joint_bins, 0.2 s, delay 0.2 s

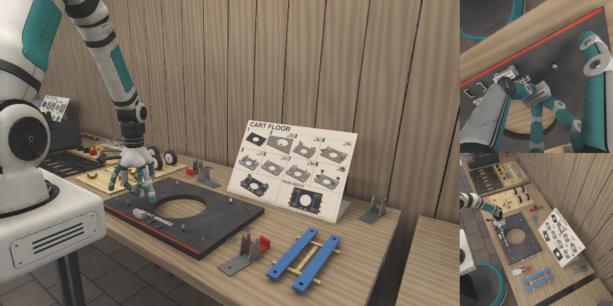R joints -28 26 123 1 31 18, 443 206 86, 0 1 -100, 99 15 1, 11, tips 0 -14 144, 89 -29 145, 7 12 144, -8 12 144, -90 -29 145. Torso joints 693. Base. Camera -67 -550 464, 77 58 -28, 61 -80 1

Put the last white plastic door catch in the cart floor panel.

149 123 142 128 119 115 15 128 128 128 128 128 128 129 128 129 128 128 129 128 128 128 128 128 128 128
